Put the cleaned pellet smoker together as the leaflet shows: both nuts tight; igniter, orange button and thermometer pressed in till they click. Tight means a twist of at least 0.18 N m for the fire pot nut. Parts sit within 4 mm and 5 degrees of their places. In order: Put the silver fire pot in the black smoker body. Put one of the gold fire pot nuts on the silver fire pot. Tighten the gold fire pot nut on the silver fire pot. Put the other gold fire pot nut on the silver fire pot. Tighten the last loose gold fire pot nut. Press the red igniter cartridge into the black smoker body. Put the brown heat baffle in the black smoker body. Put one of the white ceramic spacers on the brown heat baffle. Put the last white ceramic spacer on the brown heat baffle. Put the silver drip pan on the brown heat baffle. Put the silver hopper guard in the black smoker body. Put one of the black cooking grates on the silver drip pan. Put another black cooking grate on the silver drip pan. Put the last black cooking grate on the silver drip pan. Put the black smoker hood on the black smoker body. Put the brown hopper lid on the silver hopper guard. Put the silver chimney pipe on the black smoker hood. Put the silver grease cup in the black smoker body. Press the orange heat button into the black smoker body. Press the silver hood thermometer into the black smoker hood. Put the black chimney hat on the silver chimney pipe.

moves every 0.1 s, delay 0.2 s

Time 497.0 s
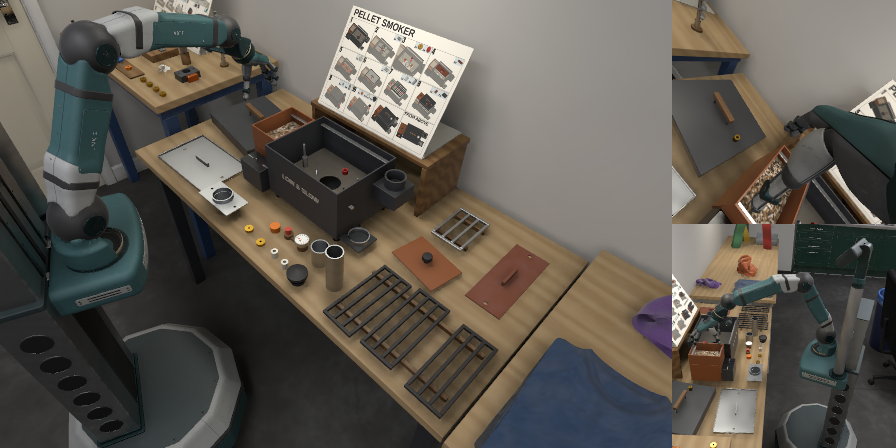C545 R446660553500600500554500584096t515488623i521606624m504606625e387589454

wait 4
Re501496501
hold
Re501494501
R500501500e501493502
Re501491502
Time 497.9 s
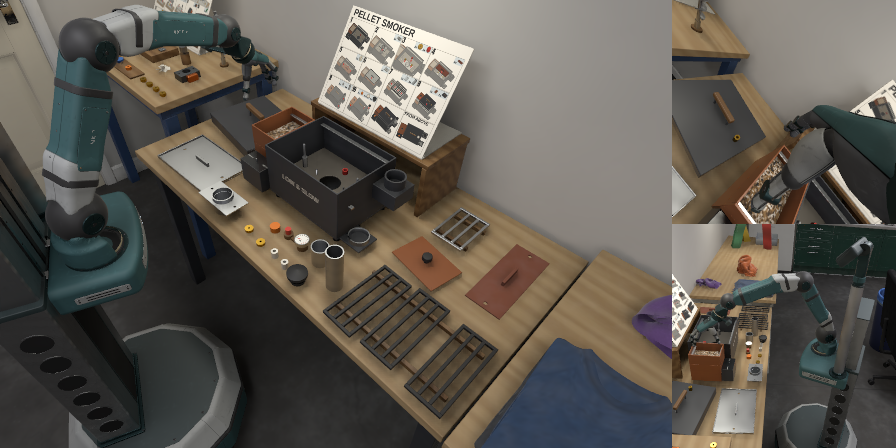C545 R446660553499600500554500584096t515488623i521606624m504606625e387587454

Re501491502
Re501491502
Re502490502
Re502489503
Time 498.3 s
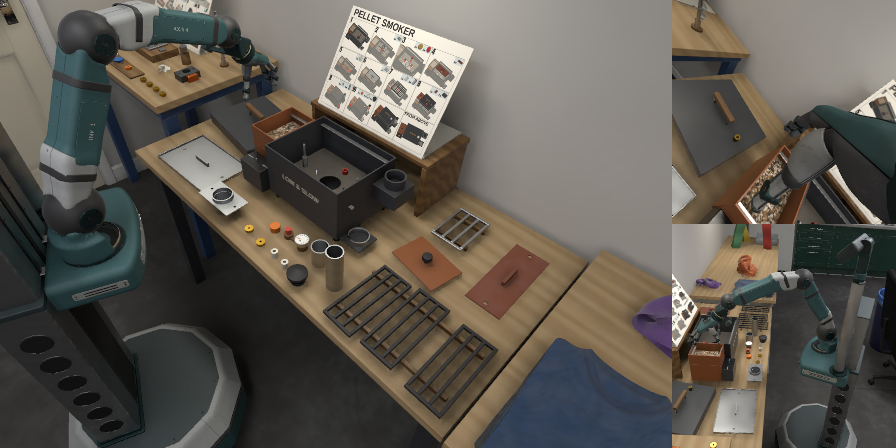C545 R446660553499600500554500584096t515488623i521606624m504606625e388583455

Re502488503
Re502488504
Re503487504
Re503487504
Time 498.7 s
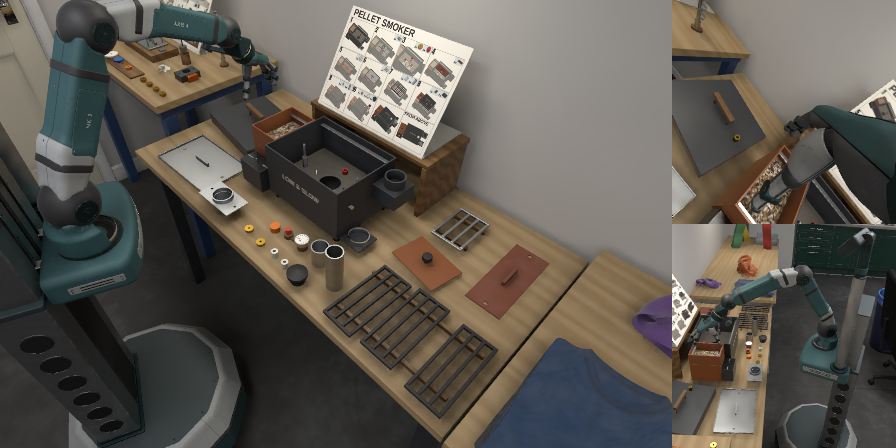C545 R446660553500600500554500584096t515488623i521606624m504606625e388579456

Re503486505
Re503486505
Re504485506
R500501499e504485506
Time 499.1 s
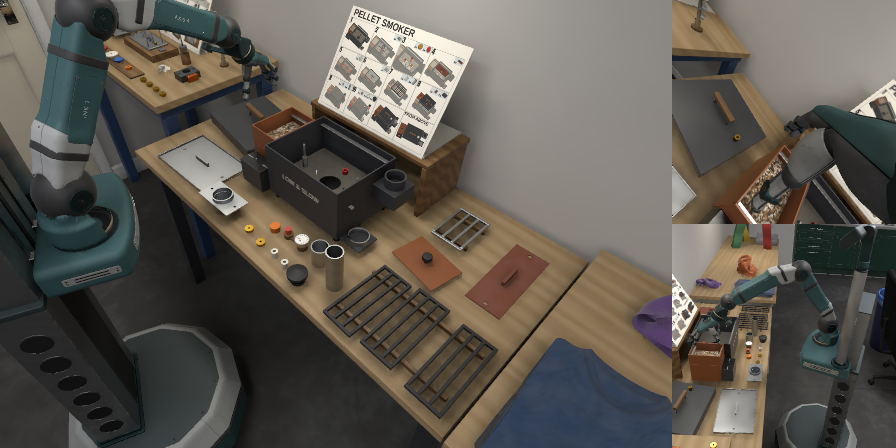C545 R446660553500600500554500584096t515488623i521606624m504606625e390572459

Re504485506
Re504486507
Re504486507
R500500500e504486507
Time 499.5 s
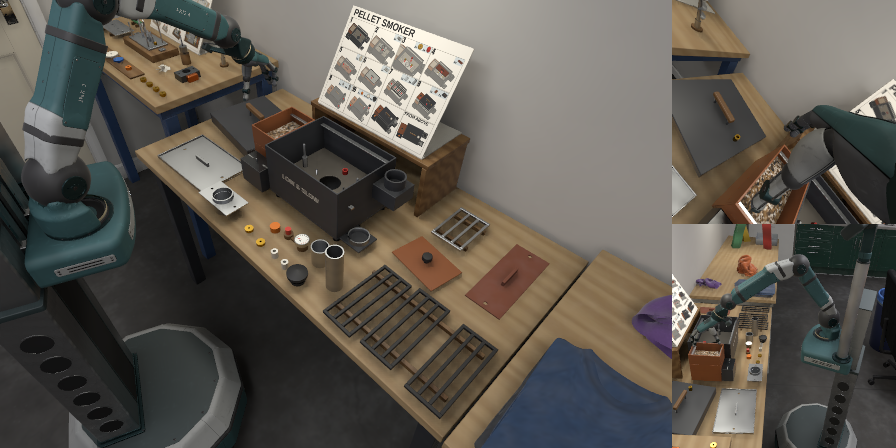C545 R446660553500600500554500584096t515488623i521606624m504606625e391567461

Re505486508
Re505486508
Re505487508
Re505487508
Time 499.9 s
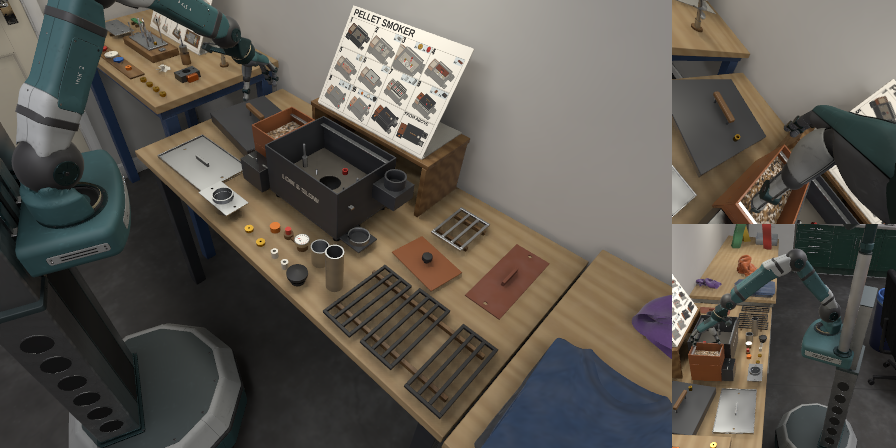C545 R446660553500600500554500584096t515488623i521606624m504606625e394559465

Re505487508
Re505488508
Re505489508
Re505489508
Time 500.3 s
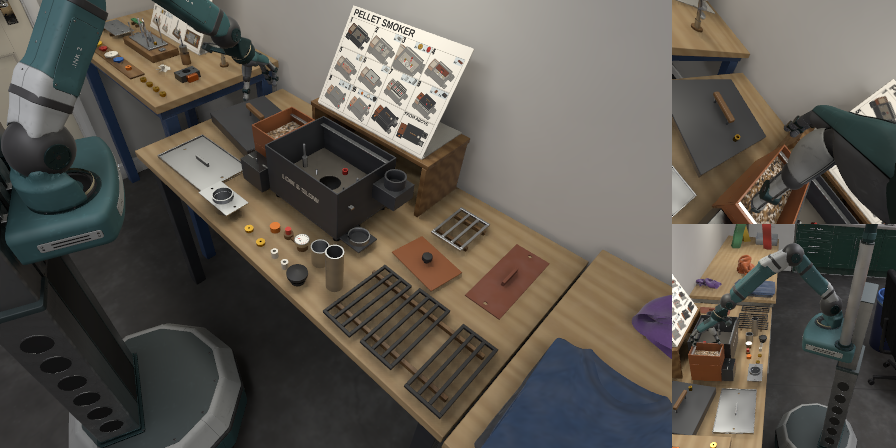C545 R446660553499600500554500584096t515488623i521606624m504606625e396555467

Re505489508
Re505489508
Re505490508
Re505490508
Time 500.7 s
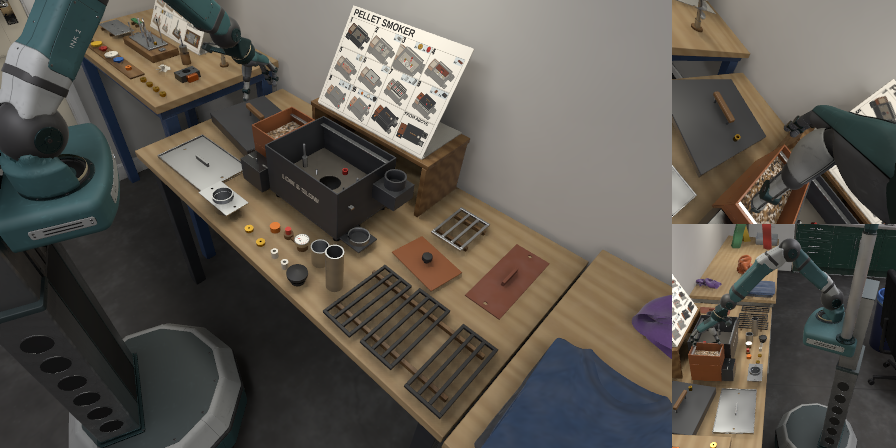C545 R446660553499600500554500584096t515488623i521606624m504606625e398549472

Re505490508
Re505490508
Re505491508
Re505491508
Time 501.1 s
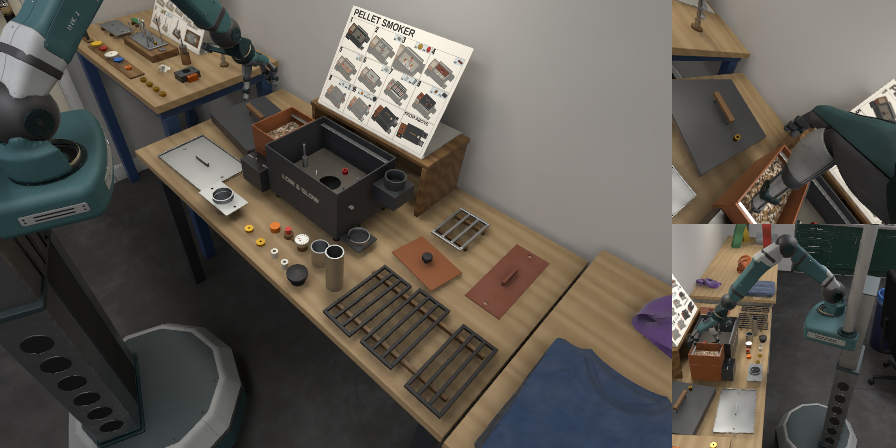C545 R446660553499600500554500584096t515488623i521606624m504606625e400546474

Re505491508
Re505492508
Re505492507
Re504492507
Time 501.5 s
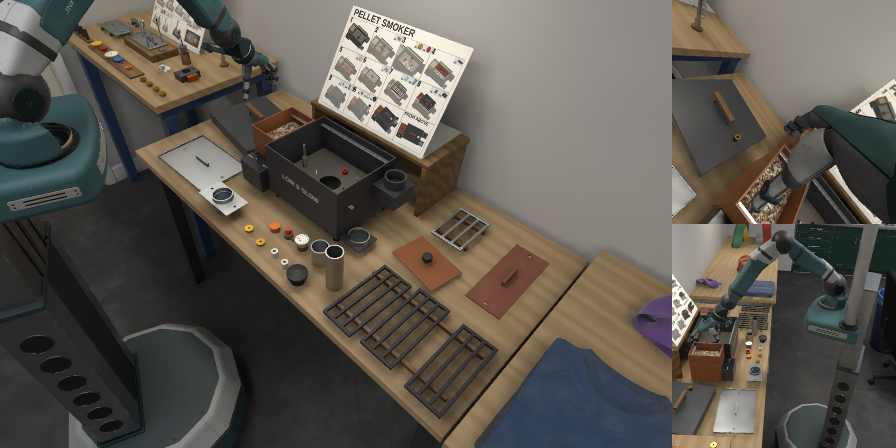C545 R446660553499600500554500584096t515488623i521606624m504606625e402542478

Re504493507
R500499500e504493507
Re504493507
Re504494507
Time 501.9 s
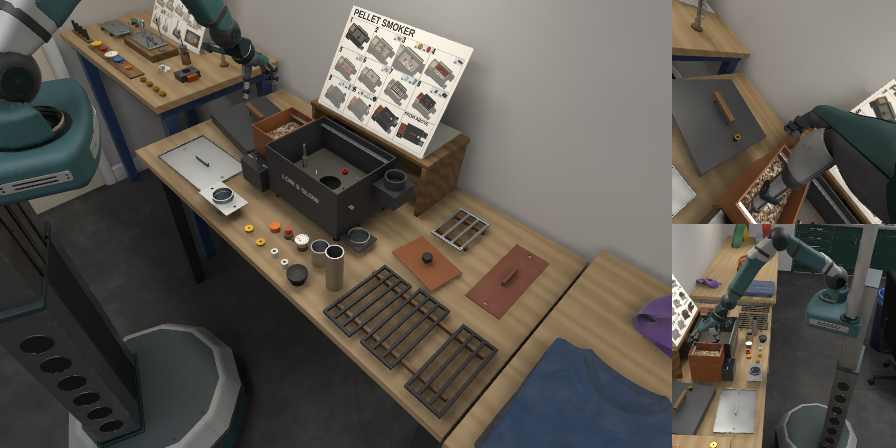C545 R446661553499600500554500584096t515488623i521606624m504606625e405538482

Re503495505
Re503496504
Re503496504
Re502496504
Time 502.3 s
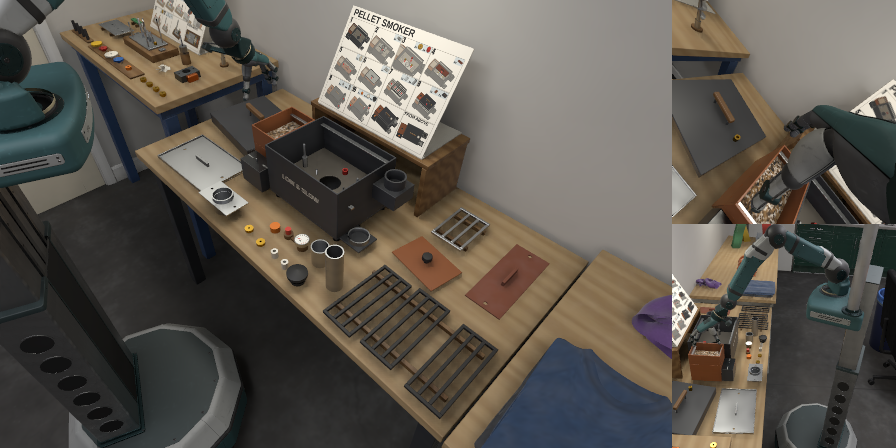C545 R446660553499600500554500584096t515488623i521606624m504606625e406536484

Re502497503
Re502497502
Re501497502
Re501498502
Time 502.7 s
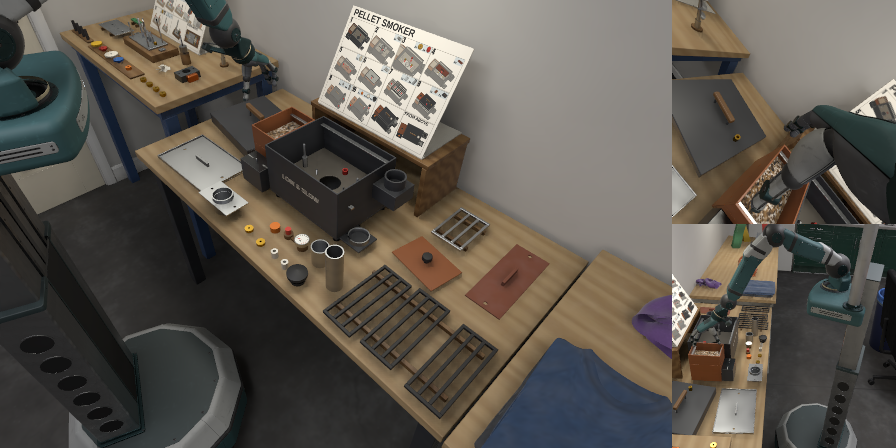C545 R446660553500600500554500584096t515488623i521606624m504606625e407534486

hold
Re501498501
hold
R500499500
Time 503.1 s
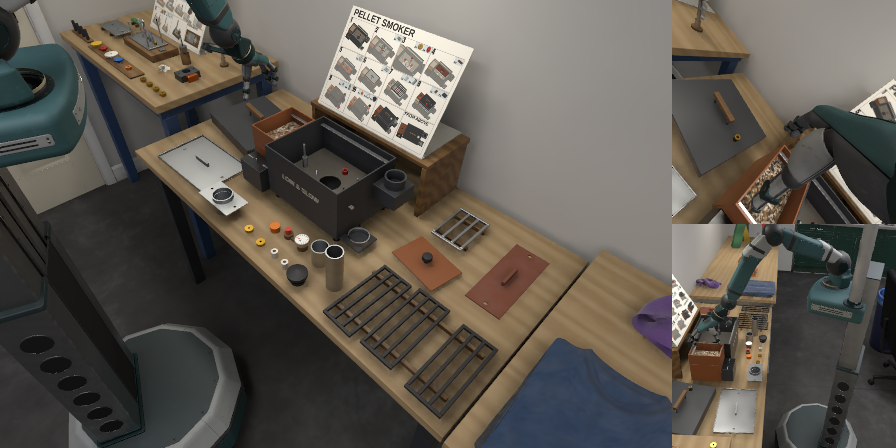C545 R446661553499600500554500584096t515488623i521606624m504606625e408534486

Re500499500
hold
hold
hold
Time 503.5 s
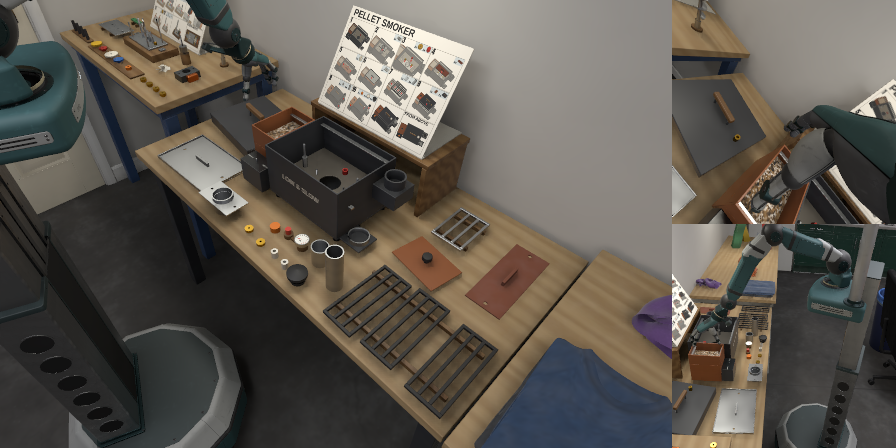C545 R446660553500600500554500584096t515488623i521606624m504606625e408533487

hold
R494504484t500511501i500489501m500488500
R486510468500501500500t500509503i500495502m500497501
R482513458t500502501i500496501m500497500
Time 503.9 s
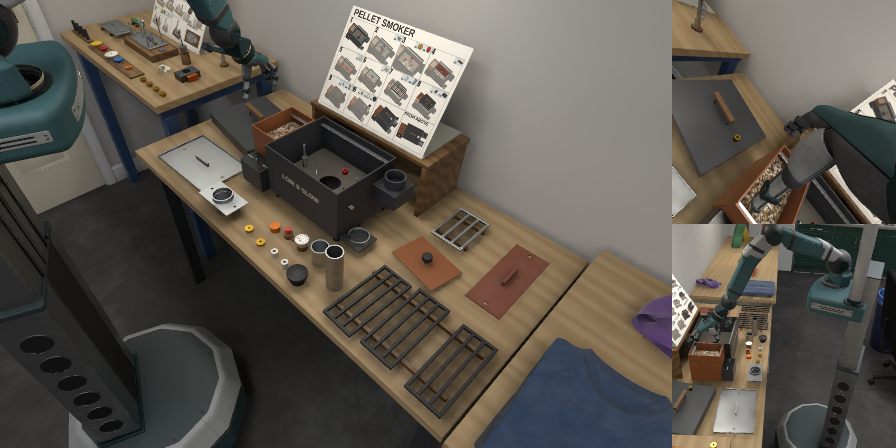C545 R445661551500600500554500584096t515490624i521603625m504604625e408533486

R480514454500501500500t500504500i500497500m500496500
R479515453500501500500t500502499i500497499m500497499
R478516453499501500500i500498498m500496499
R477517453499501500500t500501500i500500499m500500499
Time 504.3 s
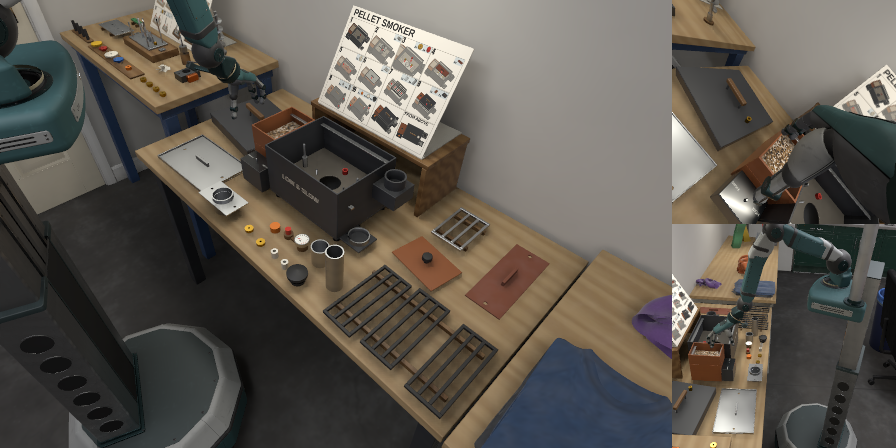C545 R436667532500600501556499583084t515498625i521595627m504597625e409530485

R477517453499502500500t500516501i500496501m500492500
R477519454t500501500i500499500m500498501
R478523457500502500500t500509501i500494500m500496501
R482532464t500493499i500502499m500502500
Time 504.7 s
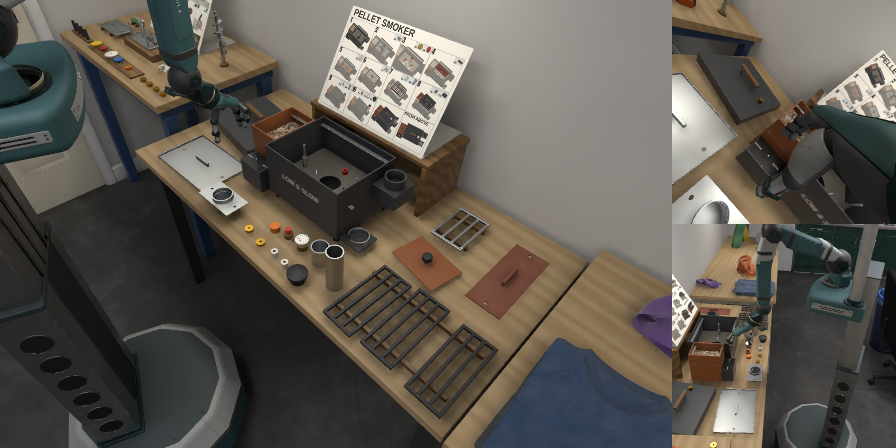C545 R425675511500600500558500582072t515506625i521593627m504593625e411534485

R486541473499501500500
R492546484
R496545493
R499536497
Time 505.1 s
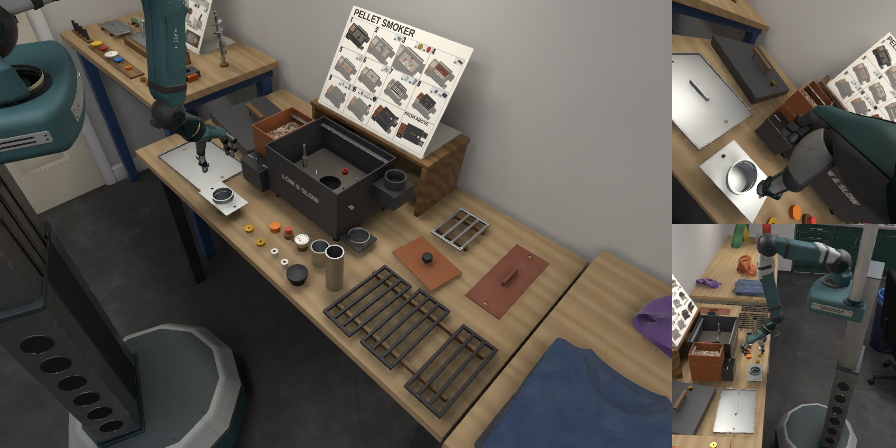C545 R419692499500600500559500581079t515500625i521594626m504594625e415552488

R500525499
R500513500
hold
hold
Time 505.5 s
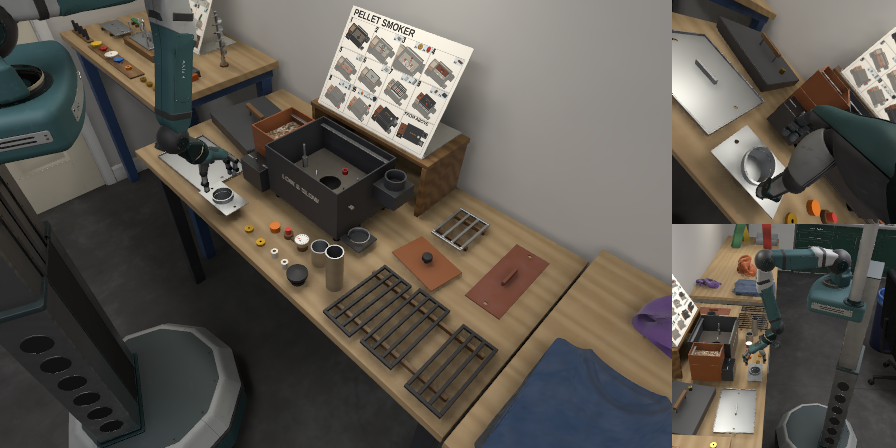C545 R418704499500600500559500581080t515500624i521594626m504595625e416565488

hold
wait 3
R503508505
R505516509
R505517509500500500500
